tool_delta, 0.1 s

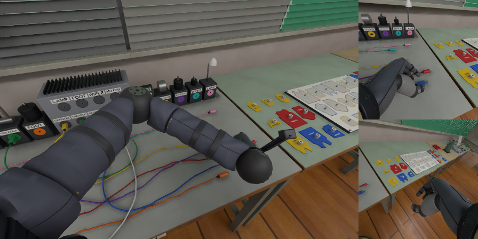R 488 206 143, -20 97 16, 64 1 77, 13, tips 15 27 125, 15 67 126, 7 43 74, -10 40 66, -22 39 60. L 249 452 338, 60 77 24, 37 0 -93, 13, tips 15 -27 124, 15 -66 126, 6 -44 74, -10 -40 66, -21 -39 59. Base. Head 20 43. Camera 1295, 0 68 74, 100 0 0

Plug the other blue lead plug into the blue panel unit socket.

R500500500500500500499t500501499i500499500m500500500r500500500l500500500 L495499505500500500501t500500500i500500500m500501499l499500500 B500500500
